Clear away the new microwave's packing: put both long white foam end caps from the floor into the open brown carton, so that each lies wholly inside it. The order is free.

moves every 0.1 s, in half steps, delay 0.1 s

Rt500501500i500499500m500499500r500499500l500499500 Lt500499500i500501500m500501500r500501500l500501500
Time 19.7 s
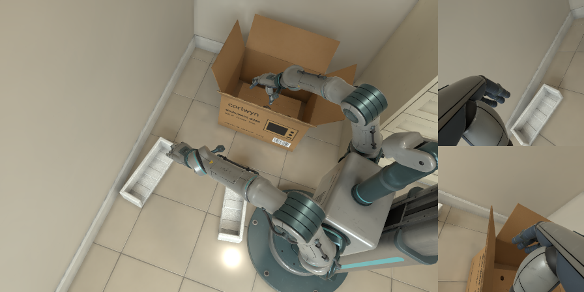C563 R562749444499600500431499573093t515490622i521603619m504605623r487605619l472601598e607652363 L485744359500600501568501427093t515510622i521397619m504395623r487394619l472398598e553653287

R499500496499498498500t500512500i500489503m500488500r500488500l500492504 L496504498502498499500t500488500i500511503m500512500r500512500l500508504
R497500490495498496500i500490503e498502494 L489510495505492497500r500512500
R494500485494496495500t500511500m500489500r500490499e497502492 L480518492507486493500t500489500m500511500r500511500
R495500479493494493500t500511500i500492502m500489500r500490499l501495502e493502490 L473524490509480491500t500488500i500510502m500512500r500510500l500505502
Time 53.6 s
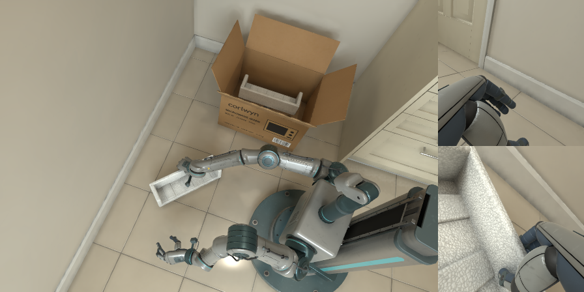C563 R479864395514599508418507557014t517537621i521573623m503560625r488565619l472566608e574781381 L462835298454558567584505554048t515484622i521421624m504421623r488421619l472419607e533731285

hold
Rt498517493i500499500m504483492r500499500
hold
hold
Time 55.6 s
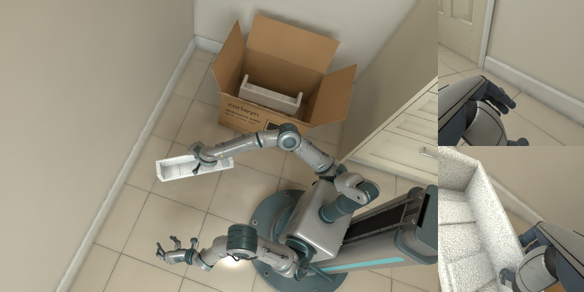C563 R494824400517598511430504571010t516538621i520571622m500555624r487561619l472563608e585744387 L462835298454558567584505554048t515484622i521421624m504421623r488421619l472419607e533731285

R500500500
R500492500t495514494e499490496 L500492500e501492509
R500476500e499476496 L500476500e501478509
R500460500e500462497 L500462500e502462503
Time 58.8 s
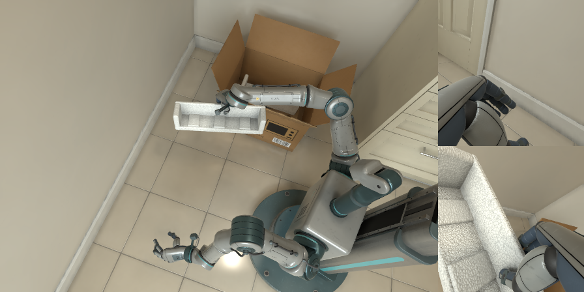C563 R524749423513599494455511589009t515538622i519569622m503557625r487561619l472563608e615696395 L462810298454558567584505554048t515484622i521421624m504421623r488421619l472419607e533706286

R558434564495516503500
R562440569496516505500
R561448572496514505500i500499500m504483492
R562454576497514507500
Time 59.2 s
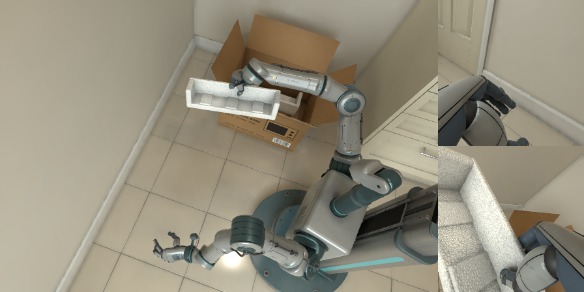C563 R537735437508599489466513593010t514539622i520571623m501557625r487561619l472563608e625694398 L462810298454558567584505554048t515484622i521421624m504421623r488421619l472419607e533706286

R565464581497514507500
R567476583498512504500
R568490584497512502500
R568504582498510501500
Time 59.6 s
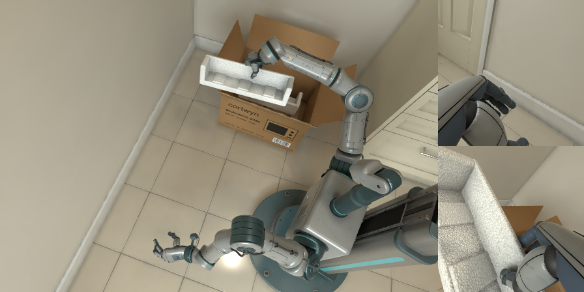C563 R553728457502599485476515596010t514538622i520571623m500556625r487561619l472563608e636696404 L462810298454558567584505554048t515484622i521421624m504421623r488421619l472419607e533706286

R569520579500508500500e536512519
R569532576499508498500
R566544568499508496500
R564556565499506496500
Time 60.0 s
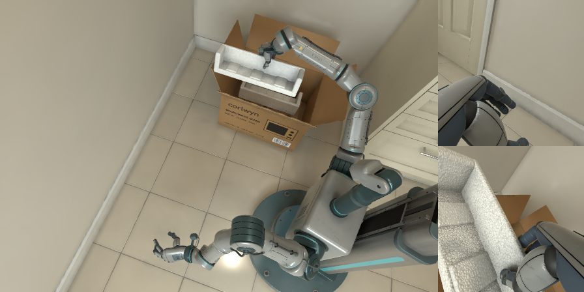C563 R566733472502599484481516597010t514538622i520571623m500556625r487561619l472563608e642698408 L462810298454558567584505554048t515484622i521421624m504421623r488421619l472419607e533706286

R561564562501504494500
R558568557500504493500
R552568549500504493500
R549570544500502493500
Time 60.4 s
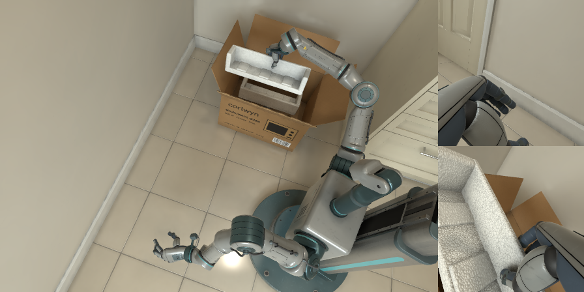C563 R580747485506599484485517597010t514538622i520571623m500556625r487561619l472563608e648704413 L462810298454558567584505554048t515484622i521421624m504421623r488421619l472419607e533706286

R538560536501500494500
R530550528499500496500
R523536518499502496500t496513494m505484491
R515526511
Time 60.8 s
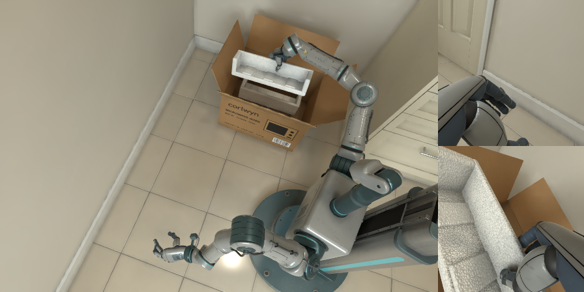C563 R588760493510598483487518597010t514538622i520571623m500556625r487561619l472563608e652710418 L462810298454558567584505554048t515484622i521421624m504421623r488421619l472419607e533706286

R507514507
hold
hold
hold
R506514505500498500500
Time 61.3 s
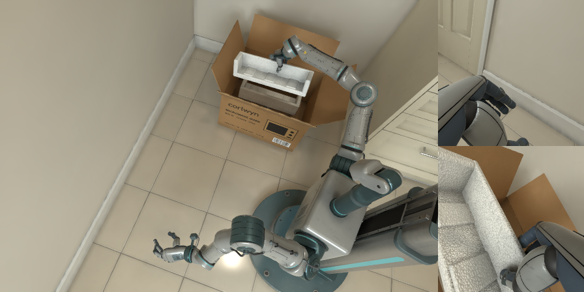C563 R590763494510598483487518598010t514538622i520570623m500556624r487561619l472563608e653711419 L462810298454558567584505554048t515484622i521421624m504421623r488421619l472419607e533706286

R515532511498498501500
R523554515498496504500
R528568519496496505500
R530586521496496505500t497514494i499498499
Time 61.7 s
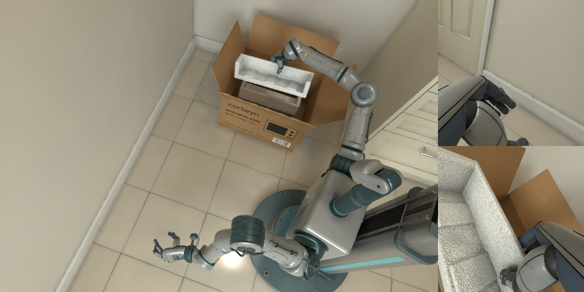C563 R593771496509598482485519597010t514538622i520570623m500556624r487561619l472563608e657717421 L462810298454558567584505554048t515484622i521421624m504421623r488421619l472419607e533706286

R528598519499496506500
R525604514502496506500
R519606509
R510606503502498503500
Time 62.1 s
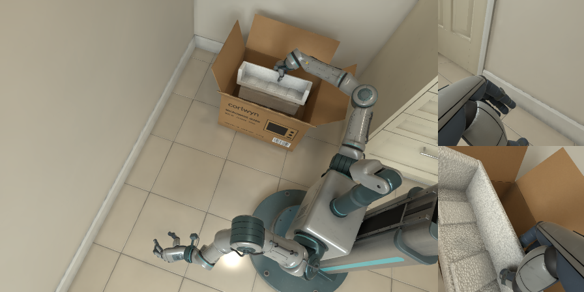C563 R599790500506598482482519596009t515538622i519570622m500555624r487561619l472563608e662725424 L462810298454558567584505554048t515484622i521421624m504421623r488421619l472419607e533706286

R504604499505500504500
R502604496508500504500
R499606491508500501500i500499500m505485492
R498606487506500501500
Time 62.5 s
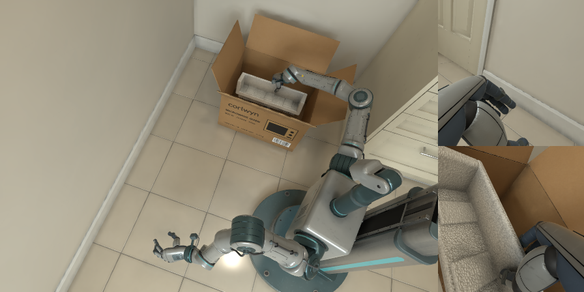C563 R600814500504599485481515597009t515538622i519570622m500555624r487561619l472563608e664734427 L462810298454558567584505554048t515484622i521421624m504421623r488421619l472419607e533706286

R497604485506500501500
R498600487506500501500
R497592485504500502500
R498578484
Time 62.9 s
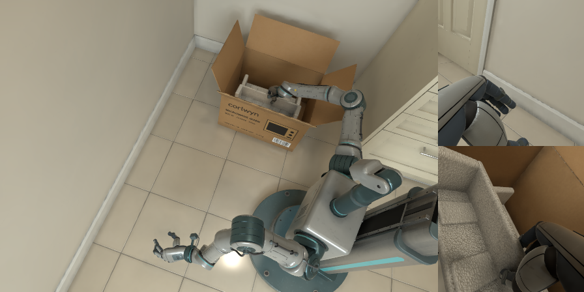C563 R599837497504599489480511597009t515538622i519570622m500555624r487561619l472563608e659740430 L462810298454558567584505554048t515484622i521421624m504421623r488421619l472419607e533706287

R498564484
R497542490
R498526494
R500516497
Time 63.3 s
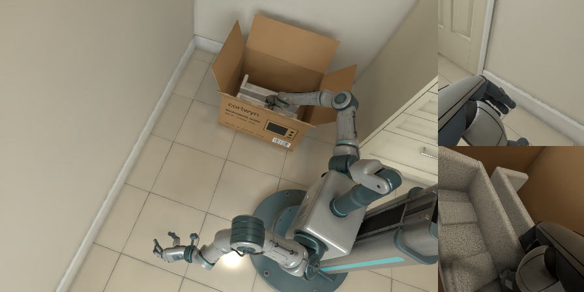C563 R599851494504599490480511597009t515538622i519570622m500555624r487561619l472563608e653744432 L462810298454558567584505554048t515484622i521421624m504421623r488421619l472419607e533706287

R499510498
R499506498
R502506499
R502506499500500500500
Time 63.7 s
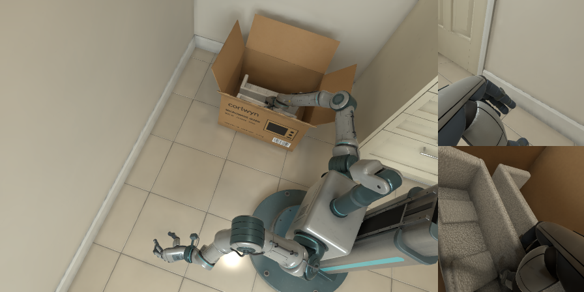C563 R599853494503599490480510598009t515538622i519570622m501555624r487561619l472563608e652745432 L462810298454558567584505554048t515484622i521421624m504421623r488421619l472419607e533706287

hold
hold
Rt496511495m504488494
R502504499t499504499i500499500m502496499
R502502499t500499500i500501500m499501500r500501500l500501500
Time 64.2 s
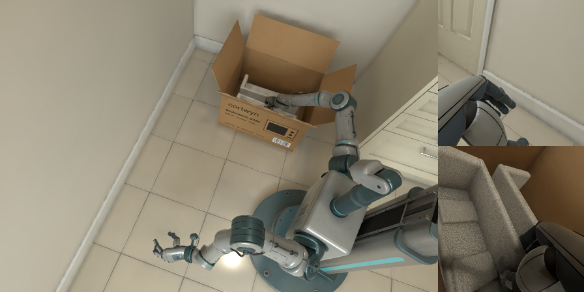C563 R599853494503600491480510598009t515538622i519570622m501555624r487561619l472563608e652745432 L462810298454558567584505554048t515484622i521421624m504421623r488421619l472419607e533706286

R502498499t499497500i500504500m499503500r500503500l500504500
R502488499t499495500i500506501m498505500r500505500l500506500
R500476500t499480499i500518500m499526498r500510500l500512500
R501460502t499473499i501522499m501529498r500517500l500516498
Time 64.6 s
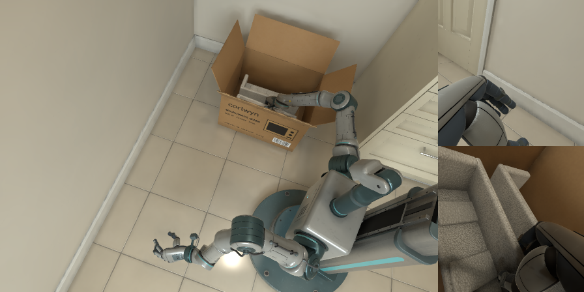C563 R599851494503599490480510598020t516533622i519575623m500560624r487566620l472568608e654744431 L462810298454558567584505554048t515484622i521421624m504421623r488421619l472419607e533706286

R501452502t500480500i502515499m502519499r500513500l500514498
R500452500i502503500m504508499r501512500l500510498
R499456498t500498500i501495501m503502500
R500456500i500493501m502501500
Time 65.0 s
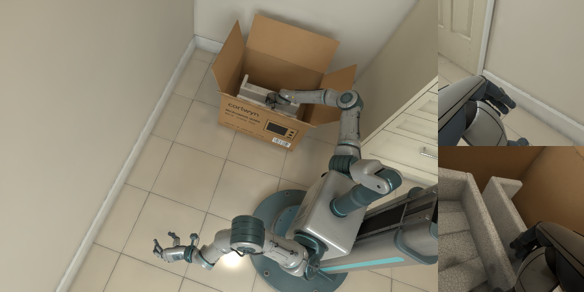C563 R599842494503600491480510598063t515510622i521593622m502584623r487582620l472584606e658741430 L462810298454558567584505554048t515484622i521421624m504421623r488421619l472419607e533706286

R497450502i500494500
R495436506497504500500i500497500
R494420509494506499500
R493404510494504499500
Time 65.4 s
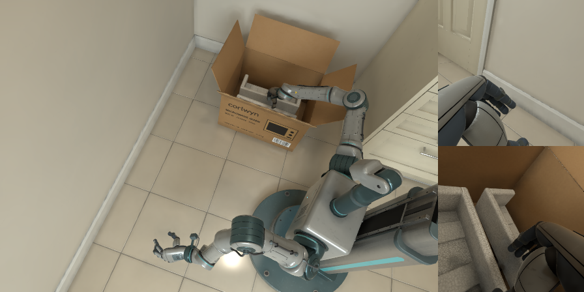C563 R598831494503599490482511598060t515510622i521585623m504585623r488585620l472586605e662737428 L462810298454558567584505554048t515484622i521421624m504421623r488421619l472419607e533706286

R491394511493504497500
R490394514493506497500
R489392513493506497500
R490392510493506497500
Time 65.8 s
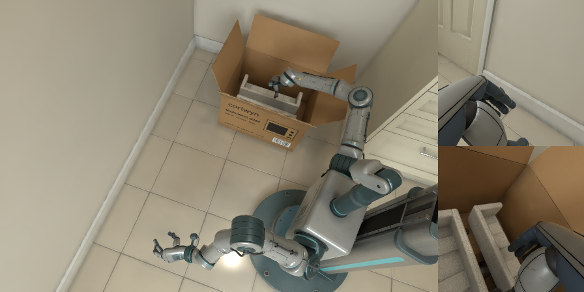C563 R596808497503599485486515598060t515510622i521585623m504585623r488585620l472586605e662729426 L462810298454558567584505554048t515484622i521421624m504421623r488421619l472419607e533706286

R490392507496506498500
R492392503498504497500
R493392500497502495500
R495396496498502494500
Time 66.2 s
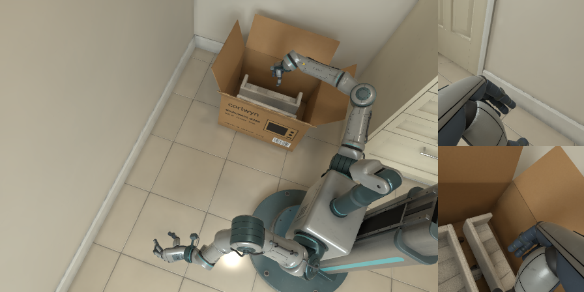C563 R595784498504598481490519598060t515510622i521585623m504585623r488585620l472586605e658720423 L462810298454558567584505554048t515484622i521421624m504421623r488421619l472419607e533706286

R495406493501502494500
R497418492502500496500
R497432492502500496500
R500452493502500496500
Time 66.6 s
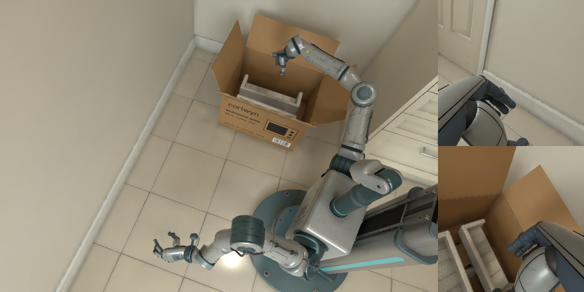C563 R594763497507598481491519598060t515510622i521585623m504585623r488585620l472586605e654712419 L462810298454558567584505554048t515484622i521421624m504421623r488421619l472419607e533706286

R499468496502500496500
R500484497
hold
hold
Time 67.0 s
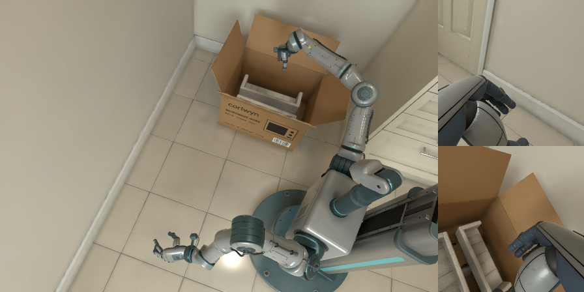C563 R593755496510598483492518598060t515510622i521585623m504585623r488585620l472586605e652709417 L462810298454558567584505554048t515484622i521421624m504421623r488421619l472419607e533706286

hold
hold
hold
hold
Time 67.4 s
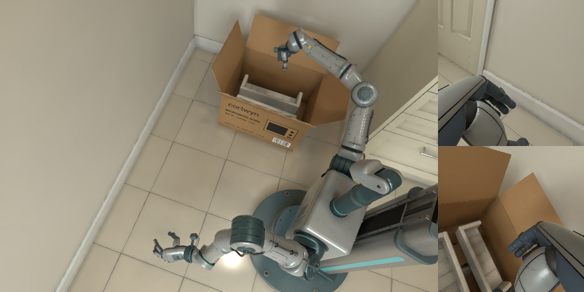C563 R593755496510598483492518598060t515510622i521585623m504585623r488585620l472586605e652709417 L462810298454558567584505554048t515484622i521421624m504421623r488421619l472419607e533706286

hold
hold
hold
hold
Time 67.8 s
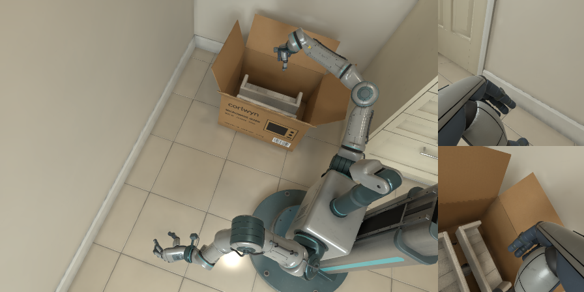C563 R593755496510598483492518598060t515510622i521585623m504585623r488585620l472586605e652709417 L462810298454558567584505554048t515484622i521421624m504421623r488421619l472419607e533706286

done
